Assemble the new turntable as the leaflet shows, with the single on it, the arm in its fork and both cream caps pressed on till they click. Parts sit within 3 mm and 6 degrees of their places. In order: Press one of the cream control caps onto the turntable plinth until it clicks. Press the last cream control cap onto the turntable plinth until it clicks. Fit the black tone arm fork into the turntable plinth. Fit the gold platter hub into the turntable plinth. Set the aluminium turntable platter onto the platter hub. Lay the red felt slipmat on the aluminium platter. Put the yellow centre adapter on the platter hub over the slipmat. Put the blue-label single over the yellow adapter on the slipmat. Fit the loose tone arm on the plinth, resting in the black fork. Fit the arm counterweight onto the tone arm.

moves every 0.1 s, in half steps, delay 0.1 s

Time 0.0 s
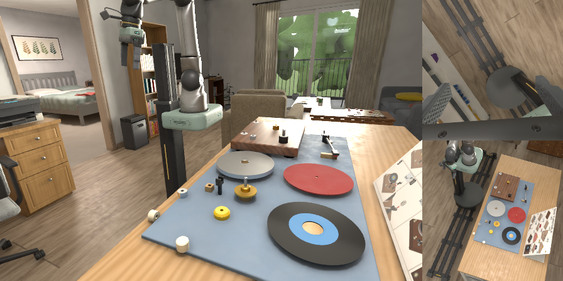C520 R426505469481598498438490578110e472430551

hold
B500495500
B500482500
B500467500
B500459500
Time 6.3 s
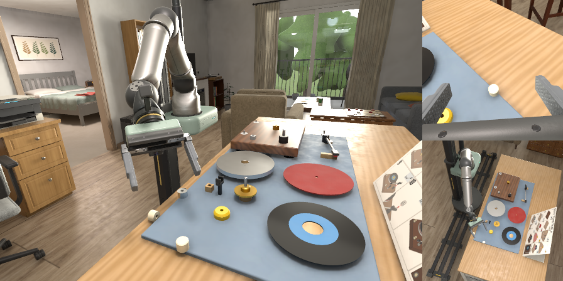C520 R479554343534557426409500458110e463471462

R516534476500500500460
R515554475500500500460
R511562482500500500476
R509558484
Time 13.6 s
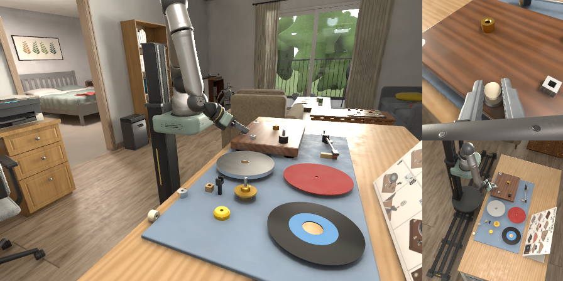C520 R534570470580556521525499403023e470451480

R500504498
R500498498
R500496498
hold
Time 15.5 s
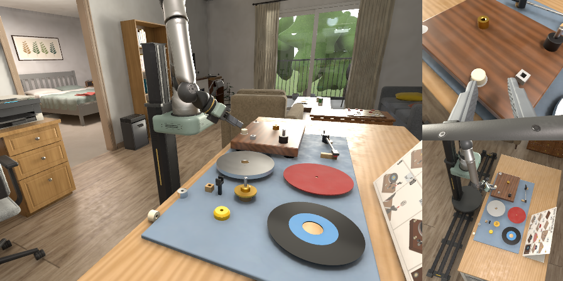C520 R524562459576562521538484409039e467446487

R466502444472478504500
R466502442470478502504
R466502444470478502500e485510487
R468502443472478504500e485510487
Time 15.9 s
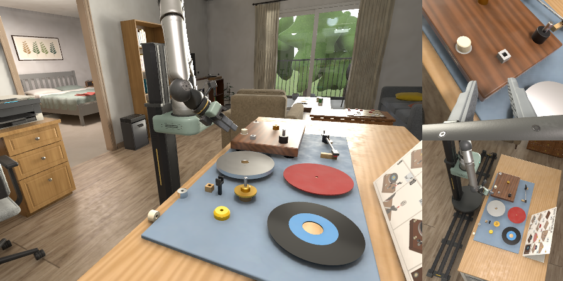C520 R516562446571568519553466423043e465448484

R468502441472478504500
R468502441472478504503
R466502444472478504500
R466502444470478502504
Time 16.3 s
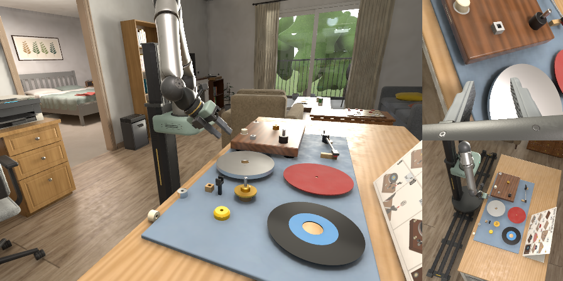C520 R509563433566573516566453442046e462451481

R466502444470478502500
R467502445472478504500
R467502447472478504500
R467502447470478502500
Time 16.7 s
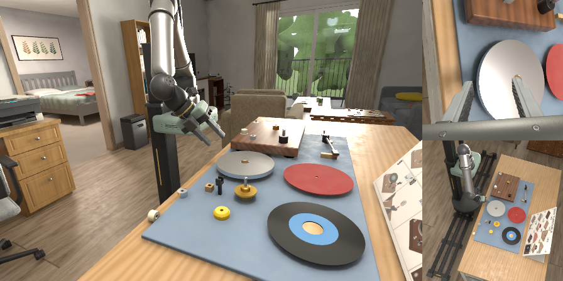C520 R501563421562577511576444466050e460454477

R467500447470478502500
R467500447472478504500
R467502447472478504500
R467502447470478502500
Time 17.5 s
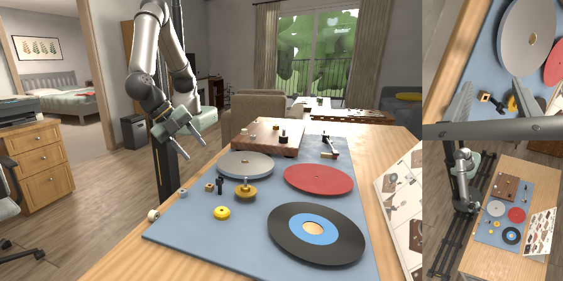C520 R486564397558581496580444521050e452461471

R466500452472478502500
R466500452470478504500
R466500454470478504500
R464498454472478502500
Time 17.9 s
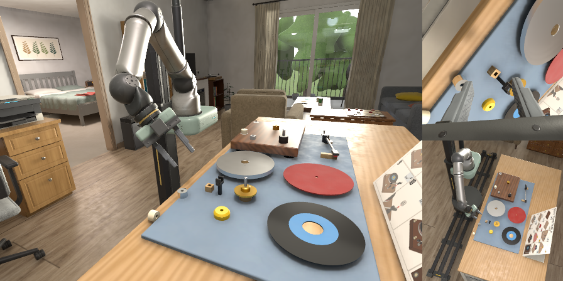C520 R478563387558581488575453546050e446466468

R467500456472478502500
R469500459470478502500
R472500463470478502500
R473500465472478504500
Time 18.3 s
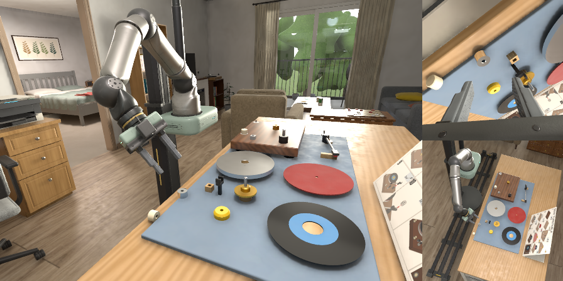C520 R471563377559578481566467568050e439472466

R477500466472478504500
R477500468470480502500
R473500465472480502500
R470506461474480503500
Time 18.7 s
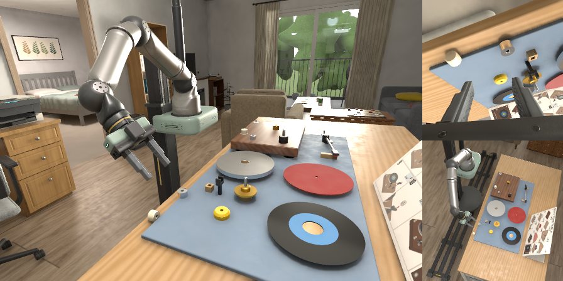C520 R465563370562574474553485583050e434478464

R469520455476482503500
R468532453482486502500
R483540467490492500500
R500540482
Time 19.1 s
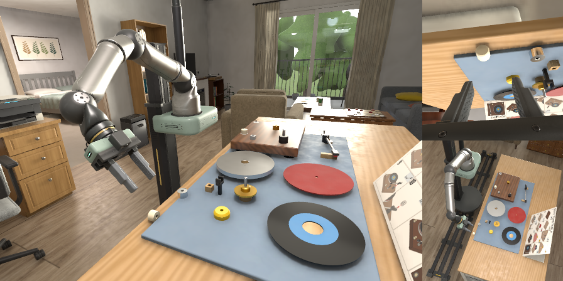C520 R459568360564571471542500591050e430491459

R505524493
hold
hold
hold
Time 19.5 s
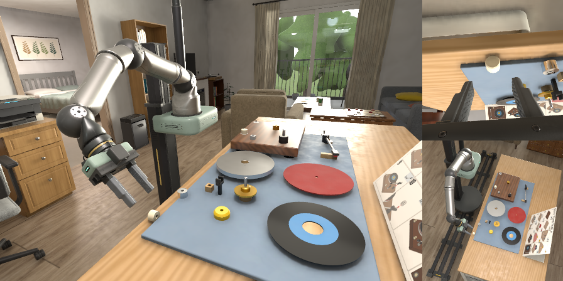C520 R459573359564571470542500591050e430494458

hold
R508516498500500500493
R513532495500500500488
R515536495
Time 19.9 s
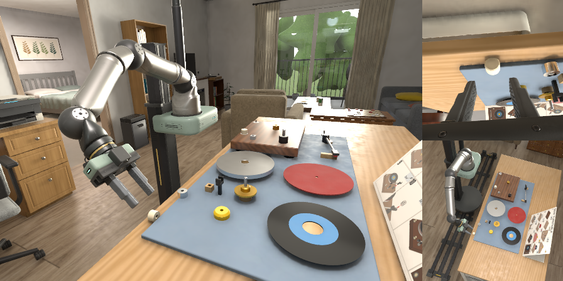C520 R461576358564571470542500591038e431496457

R513530495
R511526496
R509522496
R507518496
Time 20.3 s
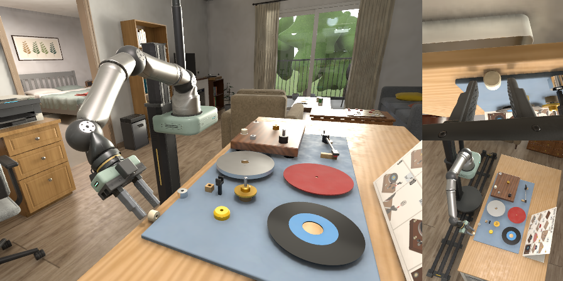C520 R463582357564571470542500591038e432500455

R505518497
R504512499
hold
hold
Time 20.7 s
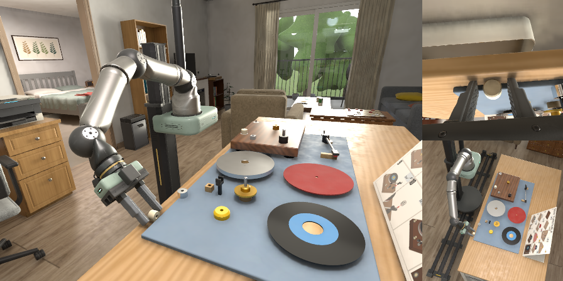C520 R464585357564571470542500591038e432502454

R500500498500500500490
hold
R500500500
hold
R500500500500500500472
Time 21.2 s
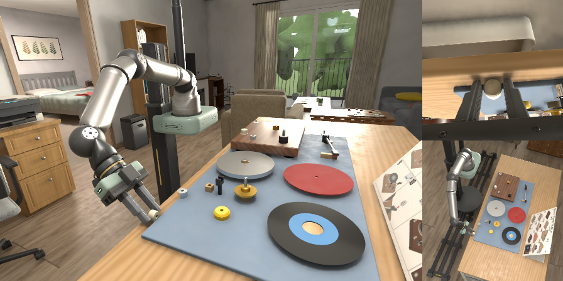C520 R464585357564571470542500591028e432502454

hold
hold
hold
R500478502
R501454504500502500500
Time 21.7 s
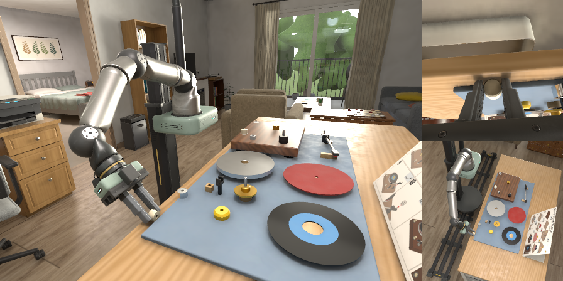C520 R464583357564571470542500591023e432500455

R507444515504504501500
R518446531511508502500
R528436547517512503500
R535430564521516504500
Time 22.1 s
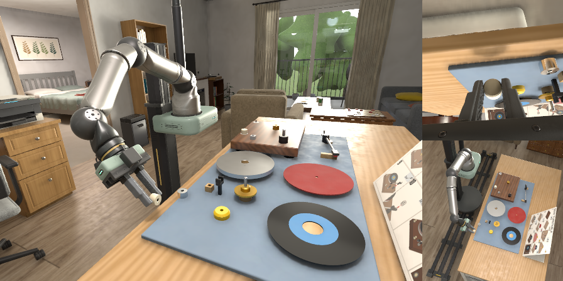C520 R467572362562573471546496588023e435484460

R542436575521516504500
R547446580519514504500
R547460580517512505500
R547472580519512502500
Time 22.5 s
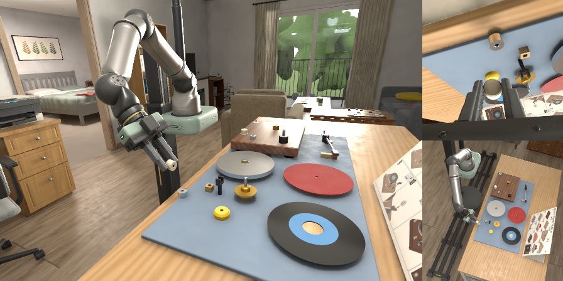C520 R476559378556579474557485581023e443463472

R538484570523516504500
R530492557528520507500
R532496557530522506500
R535498564530524506500
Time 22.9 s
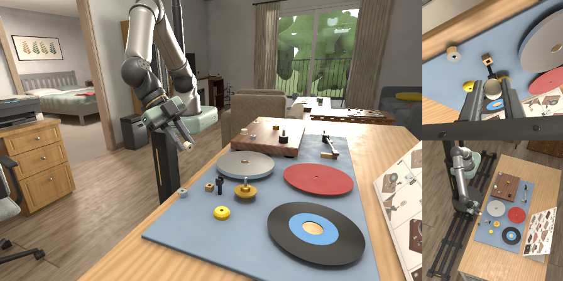C520 R484556393550585482568474568023e452454479

R540498576528522507500
R545500583528522507500
R548502586530522506500
R550502588530522506500
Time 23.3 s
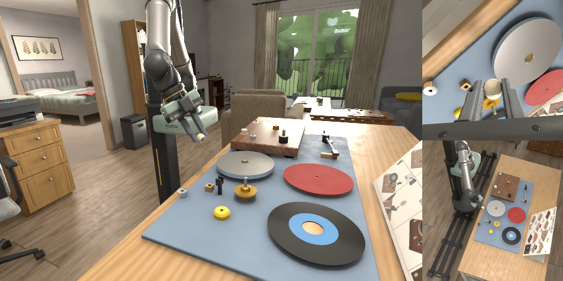C520 R494555410544590492580465548023e462446487

R551500590530522506500
R551500590530522506500
R548500588530524506500
R551500590530524506500
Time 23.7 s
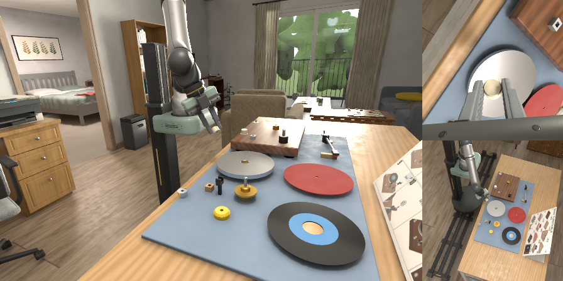C520 R505555430539592505589461524023e470441495

R551500590530522506500
R551500590530522506500
R551500590527522505500
R551498590527522505500
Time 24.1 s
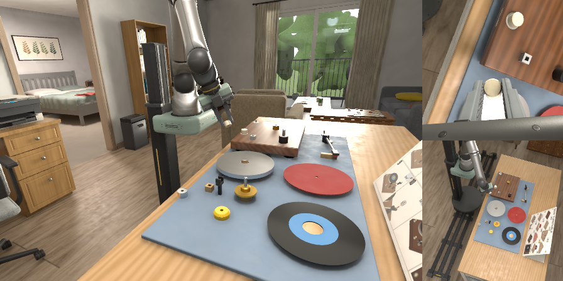C520 R516556450537591519593463499023e475438501

R550498588530524506500
R552498587530524506500
R553498589529522504500
R551498590529522504500
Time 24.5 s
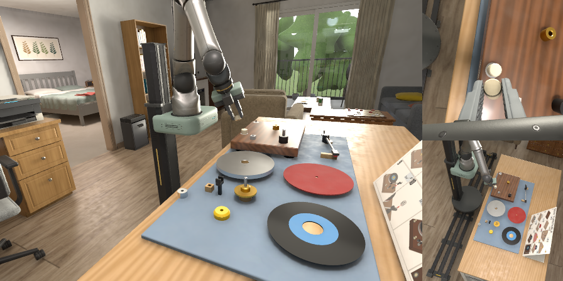C520 R528555470537587532592470474023e479437506

R550498588530522506500
R552498587528522507500
R553498589527522505500e509498506
R550496586529524504500e509500502
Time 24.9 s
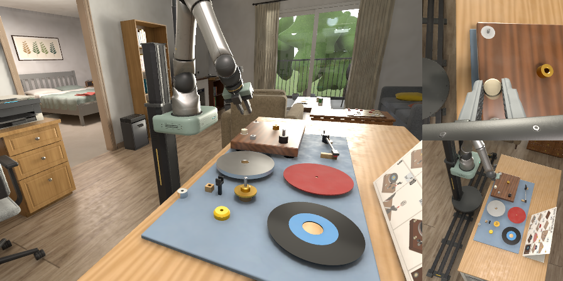C520 R541555493540580545586484451023e482436509

R542496569530524506500
R533498555527522505500
R527504544519516502500
R522508538511508502500
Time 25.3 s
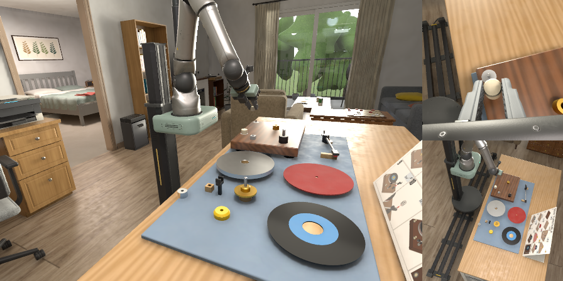C520 R548554505545572552578497437023e485437508

R519518533
R515528524502502500500
R509520513
hold
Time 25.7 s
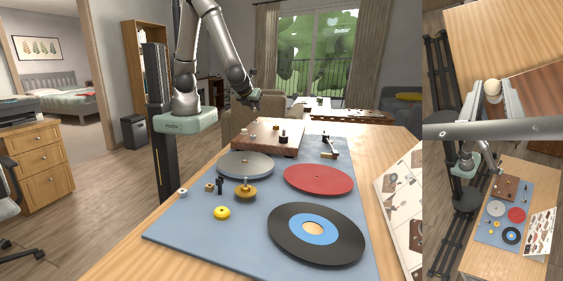C520 R552559511546570554576500435023e488439505

hold
hold
R500520498
R500538498
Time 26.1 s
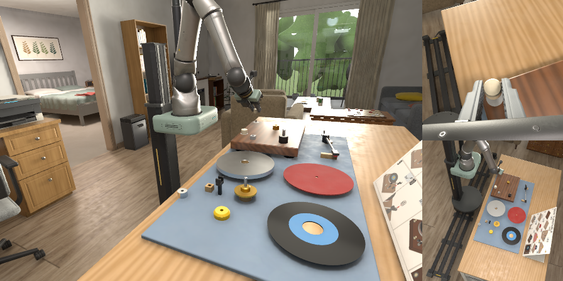C520 R552560512546571554576500435023e489440503

R502538498498498500500
R502528500
R500522500
R500520500
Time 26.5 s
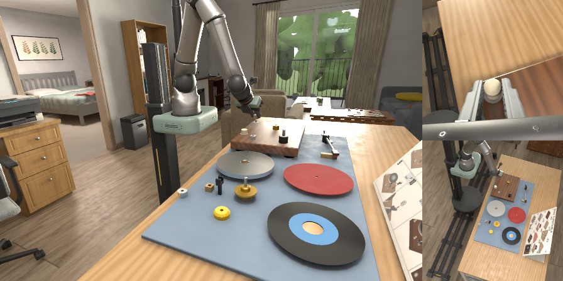C520 R552567511546571554577500436023e492444497

R500522500
R500528498
R500514498
hold
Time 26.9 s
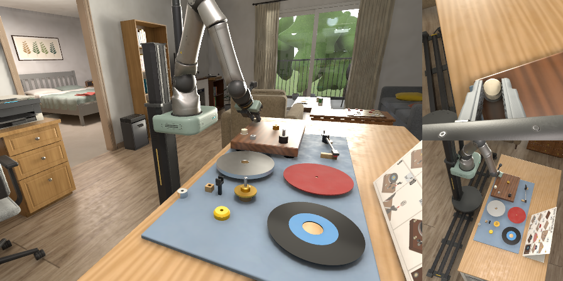C520 R552571512546570554577500436023e493446494

R501504496
R501498496
R502496498
hold
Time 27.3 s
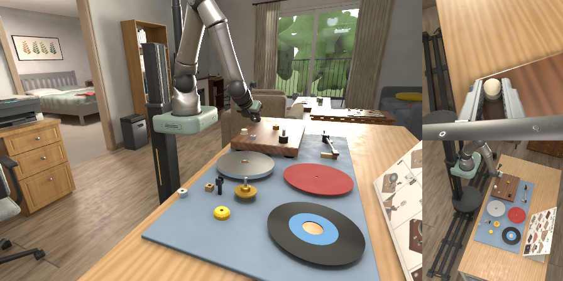C520 R552571512545571554577500436023e493446495

hold
R501498496500502500513
hold
R500500498
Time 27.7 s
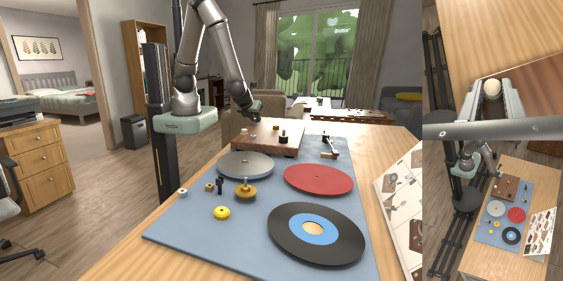C520 R552570511546571554576500435036e493446495

hold
hold
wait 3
R495478493
R486456480
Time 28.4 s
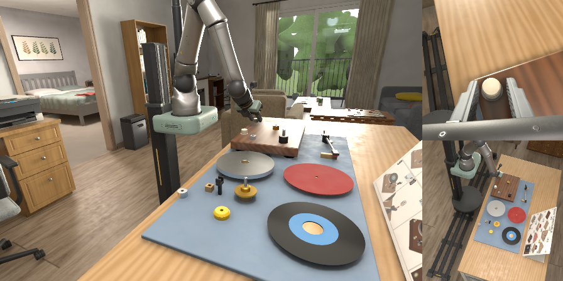C520 R552570511546571554576500435036e492444496

R477456458
R475468436500502500503
R475482424502514498500
R476494419501528496503
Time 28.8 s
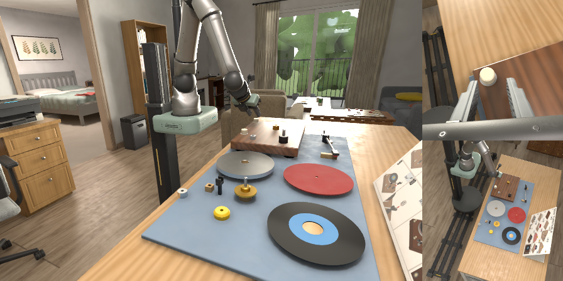C520 R547561500547571552575499433039e486441500

R475500407501534496500
R473500397501534496500
R471500394501534496500e469512467
R468500392501532496506
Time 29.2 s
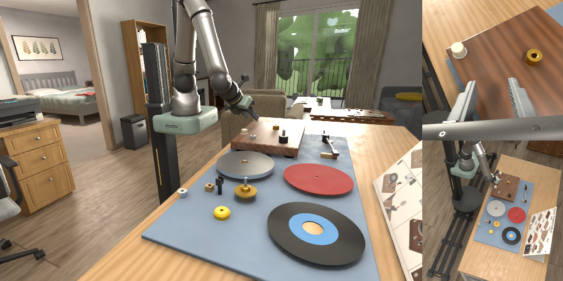C520 R541561476563568537553498415040e480443494

R466500393499530496500
R466500393499530496500
R464498393501532496500
R462500391501532496500
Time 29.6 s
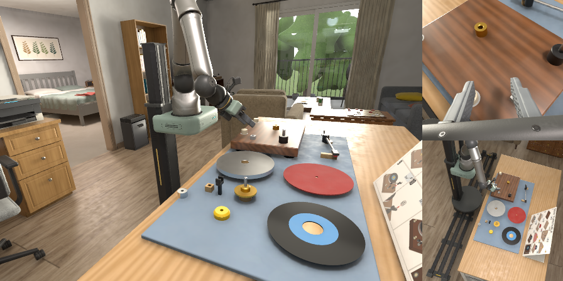C520 R534561455571566524534497406046e475447487

R462500393499532496500
R458500394499532496500
R456498394501532494500
R452498393501534494500
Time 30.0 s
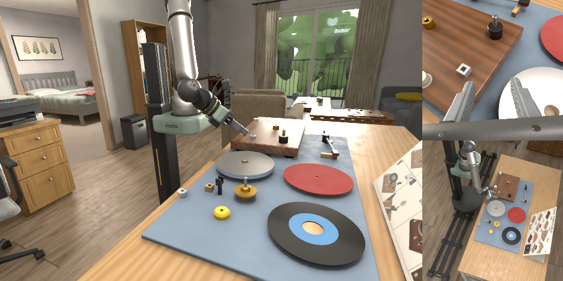C520 R525561431577564506510497401046e471451480

R451500396499534496500
R451500398499534496500
R449498398501534496500
R447498398501536496500
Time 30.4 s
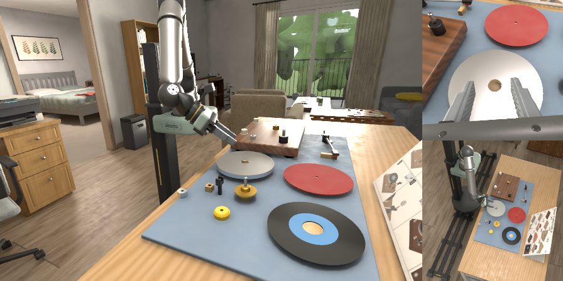C520 R514560407578561487485498401046e467457474

R448500402499536496500
R453502409499534494500
R463504428499530496500
R477506445500522498500
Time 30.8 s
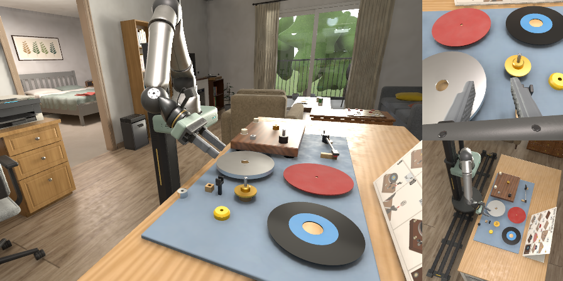C520 R503561386574558467460499409046e463462469

R490514459500512498500
R498524468
R500518482
hold
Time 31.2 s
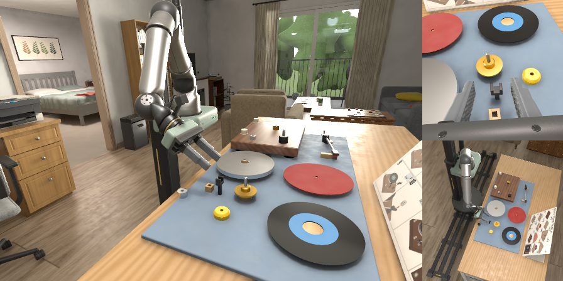C520 R500564378572557461453500412046e463467465

hold
hold
R509514496500500500493
R517526495500500500488
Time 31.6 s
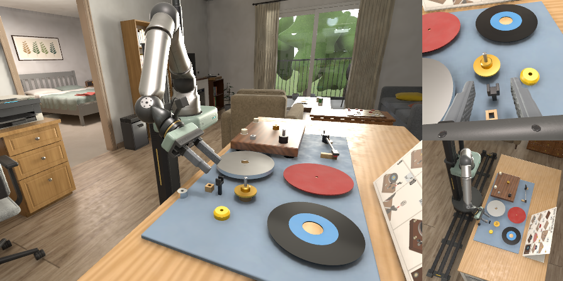C520 R501565378572557461453500412046e463468464

R517532493
R513528493500498500500
R511522494
R511520496
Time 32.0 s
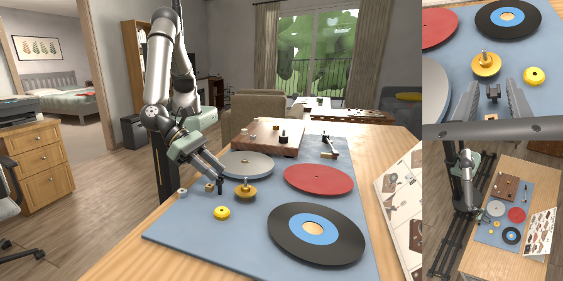C520 R504571376573557462454500411034e464472461

R509518496
R507516496
R504510497
hold
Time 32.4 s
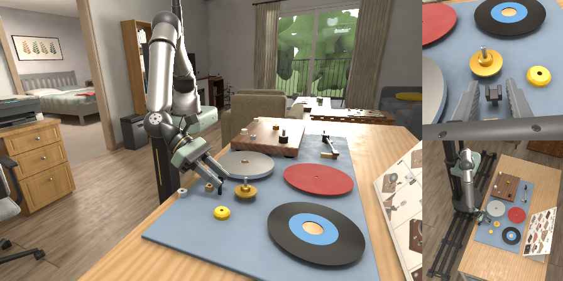C520 R506575375573557462454500411034e465475459

hold
R500500500500500500490
hold
hold
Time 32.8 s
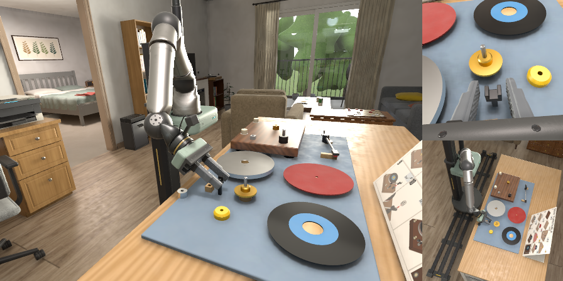C520 R506575375573557462454500411024e465475459

hold
R500500500500500500476
hold
hold
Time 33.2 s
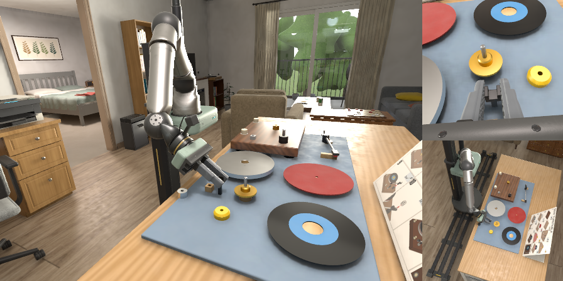C520 R506575375573557462454500411019e465475459

hold
R500484500
R500468500
R498458500
R500458500
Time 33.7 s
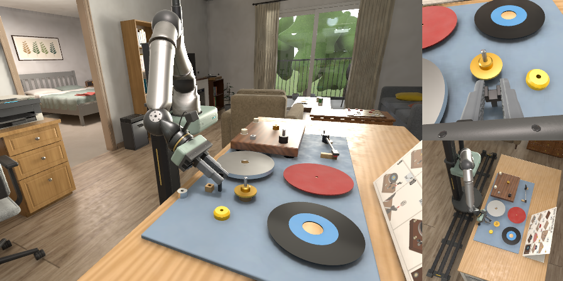C520 R506570375573557462454500411019e465471461

R500460500
R500468500
R500482500
hold
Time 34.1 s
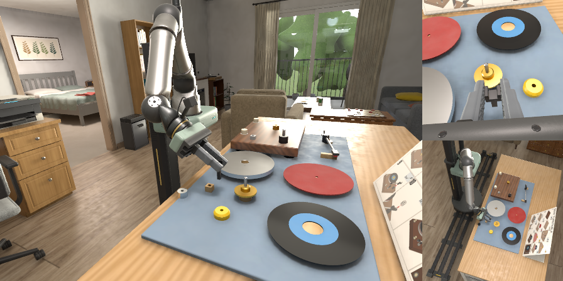C520 R506562375573557462454500411019e466467464

hold
B500501500
B500509500
B500523500
B500538500
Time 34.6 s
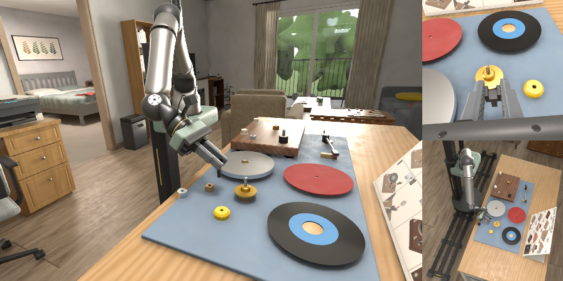C520 R507563377573557462454500411019e468468468

B500548500
B500553500
B500553501
B500546501
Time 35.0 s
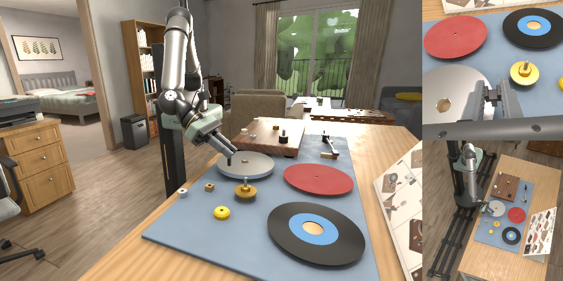C520 R516562397573557462454500411019e477468489

B500535500
B500521500
hold
hold
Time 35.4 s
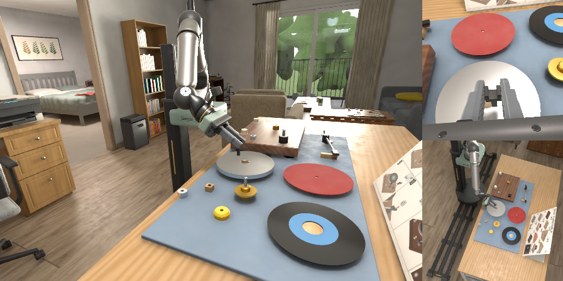C520 R523562410573557462454500411019e482467498

hold
hold
hold
hold
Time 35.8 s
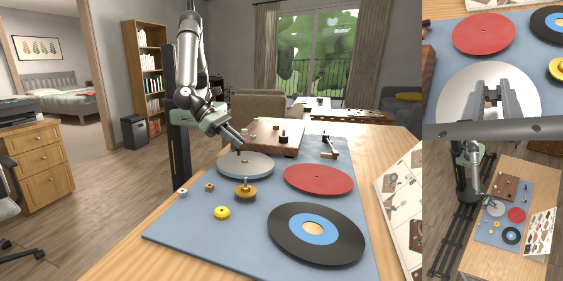C520 R522562409573557462454500411019e482468498

R507486515
R515470534
R523462555
R530462569500498500500
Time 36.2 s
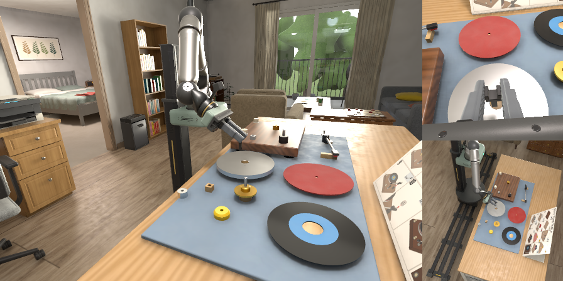C520 R525557416573557462454500411019e483461504

R536470580
R538482586500496500500
R538492588
R538498586
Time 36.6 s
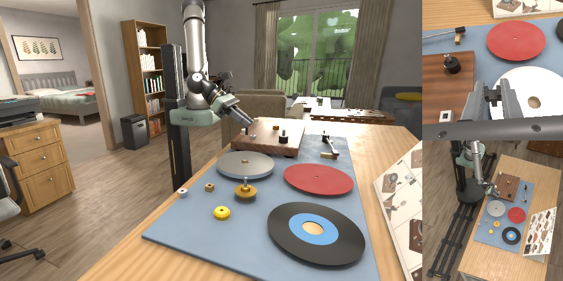C520 R533552435573557463455499411019e485450515

R536506576502498500500
R529512562
R518522541500498500500
R511526524
